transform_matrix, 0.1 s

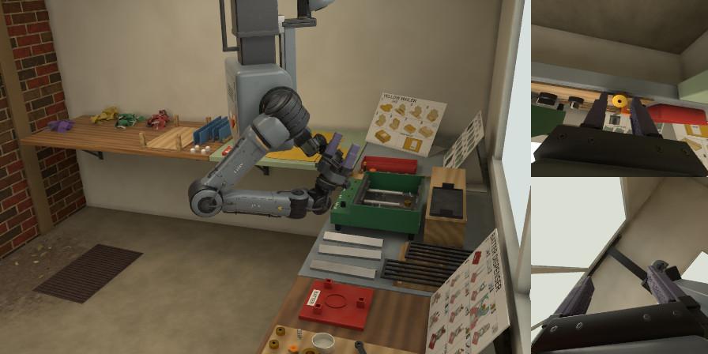R 233 -201 448, 45 2 89, -19 98 7, 94. L 524 571 25, 65 -36 -67, 50 87 2, 41. Base. Camera -254 -1574 932, 15 91 -38, 98 -18 -5
right matrix: 0.875 -0.187 0.447 0.233 0.200 0.980 0.018 -0.201 -0.442 0.074 0.894 0.448; gripper: 0.094
left matrix: -0.572 0.501 0.650 0.524 0.348 0.866 -0.361 0.571 -0.743 0.020 -0.669 0.025; gripper: 0.041
base: 0.000 0.000 0.000

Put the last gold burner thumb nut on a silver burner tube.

left matrix: -0.572 0.501 0.650 0.526 0.348 0.865 -0.361 0.569 -0.743 0.020 -0.669 0.021
